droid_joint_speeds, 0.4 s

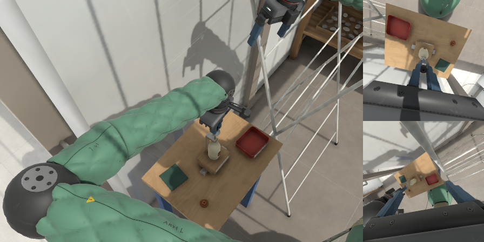R joints 62 46 -45 124 -97 105 -104, 662 -179 458, 14 22 -97, -14 -96 -24, 110. L joints 98 34 -113 119 86 -70 -84, 626 49 246, 0 0 -100, -19 98 0, 17. Torso joints 779. Camera 266 428 1100, 45 -31 -84, -64 -77 -6

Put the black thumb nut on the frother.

[0.00, 0.00, 0.00, 0.00, 0.00, 0.00, 0.00, 0.00, 0.04, -0.01, -0.04, 0.00, 0.02, 0.02, -2.04, 1.00, -0.003]
